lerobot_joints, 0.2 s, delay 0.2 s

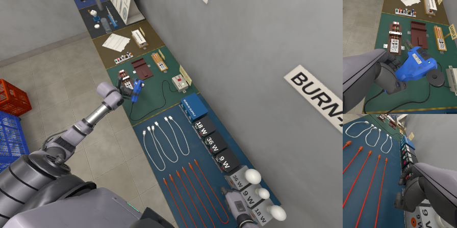R joints -48 31 128 40 -40 -31, 219 -289 93, 4 3 -100, 77 63 5, 10, tips 15 29 109, 22 64 110, 5 44 74, -11 40 66, -27 38 59. L joints -11 39 101 32 -58 105, 455 459 136, 46 -57 -68, -20 -81 55, 36, tips 17 -25 124, 24 -81 126, 5 -71 126, -13 -70 122, -33 -71 110. Torso joints 598. Base. Camera 208 29 885, 31 19 -93, 52 -85 0
{"right_j1.pos": -47.6, "right_j2.pos": 31.3, "right_j3.pos": 128.2, "right_j4.pos": 40.4, "right_j5.pos": -40.5, "right_j6.pos": -30.6, "right_grip.pos": 10, "right_thumb_x.pos": 15.4, "right_thumb_y.pos": 29.1, "right_thumb_z.pos": 108.5, "right_index_x.pos": 22.4, "right_index_y.pos": 63.8, "right_index_z.pos": 109.7, "right_middle_x.pos": 5.0, "right_middle_y.pos": 43.8, "right_middle_z.pos": 74.2, "right_ring_x.pos": -11.3, "right_ring_y.pos": 39.7, "right_ring_z.pos": 65.7, "right_little_x.pos": -27.1, "right_little_y.pos": 37.8, "right_little_z.pos": 59.3, "left_j1.pos": -11.2, "left_j2.pos": 38.9, "left_j3.pos": 100.6, "left_j4.pos": 32.2, "left_j5.pos": -58.3, "left_j6.pos": 105.2, "left_grip.pos": 38, "left_thumb_x.pos": 16.6, "left_thumb_y.pos": -25.0, "left_thumb_z.pos": 123.9, "left_index_x.pos": 23.6, "left_index_y.pos": -80.8, "left_index_z.pos": 125.6, "left_middle_x.pos": 5.0, "left_middle_y.pos": -71.1, "left_middle_z.pos": 126.0, "left_ring_x.pos": -12.9, "left_ring_y.pos": -70.5, "left_ring_z.pos": 121.7, "left_little_x.pos": -33.2, "left_little_y.pos": -71.5, "left_little_z.pos": 109.8, "t1.pos": 597.5, "forward.pos": 0.0, "left.pos": 0.0, "turn_left.pos": 0.0}

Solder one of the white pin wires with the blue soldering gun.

{"right_j1.pos": -47.6, "right_j2.pos": 31.5, "right_j3.pos": 128.1, "right_j4.pos": 40.6, "right_j5.pos": -40.4, "right_j6.pos": -30.6, "right_grip.pos": 10, "right_thumb_x.pos": 15.3, "right_thumb_y.pos": 29.2, "right_thumb_z.pos": 108.5, "right_index_x.pos": 22.0, "right_index_y.pos": 63.5, "right_index_z.pos": 109.6, "right_middle_x.pos": 5.0, "right_middle_y.pos": 43.8, "right_middle_z.pos": 73.6, "right_ring_x.pos": -11.5, "right_ring_y.pos": 39.8, "right_ring_z.pos": 65.0, "right_little_x.pos": -27.2, "right_little_y.pos": 37.9, "right_little_z.pos": 58.9, "left_j1.pos": 0.0, "left_j2.pos": 11.8, "left_j3.pos": 95.4, "left_j4.pos": -10.5, "left_j5.pos": -74.0, "left_j6.pos": 85.9, "left_grip.pos": 22, "left_thumb_x.pos": 20.4, "left_thumb_y.pos": -56.9, "left_thumb_z.pos": 111.8, "left_index_x.pos": 22.8, "left_index_y.pos": -64.8, "left_index_z.pos": 123.4, "left_middle_x.pos": 5.0, "left_middle_y.pos": -53.8, "left_middle_z.pos": 120.5, "left_ring_x.pos": -13.0, "left_ring_y.pos": -70.2, "left_ring_z.pos": 121.6, "left_little_x.pos": -33.1, "left_little_y.pos": -71.1, "left_little_z.pos": 109.8, "t1.pos": 597.7, "forward.pos": 0.0, "left.pos": 0.0, "turn_left.pos": 0.0}
